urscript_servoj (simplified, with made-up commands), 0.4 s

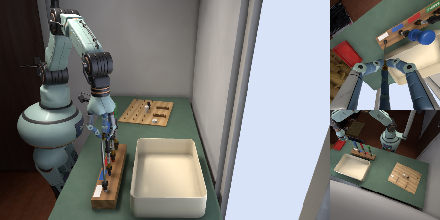R joints 56 35 74 3 68 -88, 335 -486 317, -1 -1 -100, 86 51 -1, 10, tips 0 -11 147, 10 6 146, -13 7 146. Torso joints 319. Base. Camera 525 -1290 776, 3 91 -41, 100 -2 3
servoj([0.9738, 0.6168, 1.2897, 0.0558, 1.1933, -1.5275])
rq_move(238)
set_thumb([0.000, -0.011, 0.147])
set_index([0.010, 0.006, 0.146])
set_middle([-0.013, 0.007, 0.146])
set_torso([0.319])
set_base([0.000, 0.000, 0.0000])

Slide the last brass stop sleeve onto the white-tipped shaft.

servoj([0.9704, 0.5979, 1.3381, 0.0389, 1.1534, -1.5188])
rq_move(255)
set_thumb([0.000, -0.007, 0.144])
set_index([0.004, 0.003, 0.143])
set_middle([-0.005, 0.002, 0.143])
